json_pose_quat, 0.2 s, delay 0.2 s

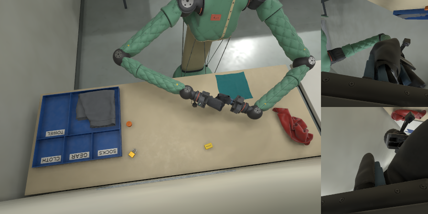R 743 -146 296, 54 84 0, -74 47 -48, 4. L 672 -79 231, -61 -79 -1, 78 -60 17, 4. Base. Camera 1086 -522 1237, -37 3 -93, 13 99 -2
{"right": {"position": [0.743, -0.146, 0.296], "rotation": [0.685, -0.484, 0.516, 0.175], "gripper": 0.004}, "left": {"position": [0.672, -0.079, 0.231], "rotation": [0.366, 0.662, 0.257, -0.602], "gripper": 0.004}, "base": [0.000, 0.000, 0.000]}

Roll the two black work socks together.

{"right": {"position": [0.743, -0.146, 0.297], "rotation": [0.685, -0.483, 0.517, 0.176], "gripper": 0.000}, "left": {"position": [0.697, -0.084, 0.234], "rotation": [0.404, 0.675, 0.215, -0.579], "gripper": 0.000}}
